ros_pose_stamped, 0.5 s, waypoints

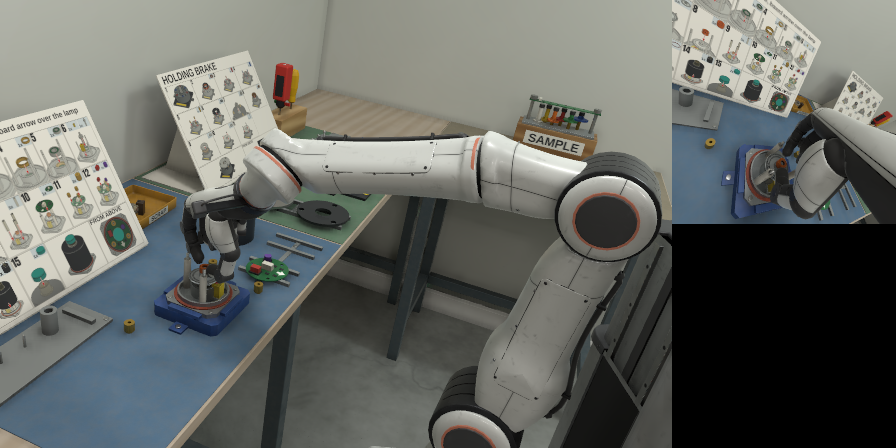R 483 -264 929, 4 -5 -100, 61 -79 7, 11, tips 23 44 155, 26 89 157, 9 62 95, -15 61 83, -31 58 76. Base. Camera 355 604 1489, -8 -89 -45, -99 2 14
pose: {position: {x: 0.4825, y: -0.2641, z: 0.9295}, orientation: {x: 0.946, y: 0.322, z: 0.012, w: 0.032}}
gripper: {position: 0.0107}
thumb: {thumb_x: 0.0232, thumb_y: 0.0438, thumb_z: 0.1554}
index: {index_x: 0.0259, index_y: 0.0892, index_z: 0.1566}
middle: {middle_x: 0.0094, middle_y: 0.0623, middle_z: 0.0946}
ring: {ring_x: -0.0147, ring_y: 0.0608, ring_z: 0.0833}
little: {little_x: -0.0312, little_y: 0.0580, little_z: 0.0759}
base: {forward: 0.0000, left: 0.0000, turn_left: 0.000}

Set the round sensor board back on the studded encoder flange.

pose: {position: {x: 0.4750, y: -0.2742, z: 0.9639}, orientation: {x: 0.941, y: 0.336, z: 0.012, w: 0.033}}
gripper: {position: 0.0132}
thumb: {thumb_x: 0.0241, thumb_y: 0.0415, thumb_z: 0.1545}
index: {index_x: 0.0243, index_y: 0.0918, index_z: 0.1567}
middle: {middle_x: 0.0084, middle_y: 0.0618, middle_z: 0.1047}
ring: {ring_x: -0.0141, ring_y: 0.0573, ring_z: 0.0929}
little: {little_x: -0.0298, little_y: 0.0554, little_z: 0.0837}
base: {forward: -0.0001, left: -0.0001, turn_left: 0.000}
